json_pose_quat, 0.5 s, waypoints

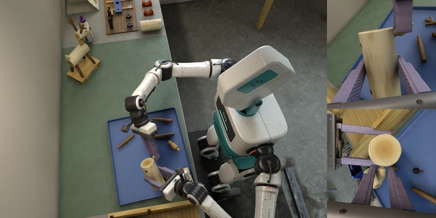R 484 78 193, -15 64 -76, 52 -60 -61, 26. L 509 142 145, 56 -58 -59, -80 -56 -22, 62. Base. Camera 510 427 1324, -9 -44 -89, -97 23 -1
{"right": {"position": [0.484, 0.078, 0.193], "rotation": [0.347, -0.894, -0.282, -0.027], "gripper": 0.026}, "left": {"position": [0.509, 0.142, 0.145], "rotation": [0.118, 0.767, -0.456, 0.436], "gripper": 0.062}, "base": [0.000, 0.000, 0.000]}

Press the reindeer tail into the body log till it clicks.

{"right": {"position": [0.484, 0.055, 0.218], "rotation": [0.346, -0.894, -0.281, -0.029]}, "left": {"position": [0.509, 0.141, 0.147], "rotation": [0.119, 0.768, -0.453, 0.436], "gripper": 0.052}, "base": [0.001, 0.000, -0.001]}
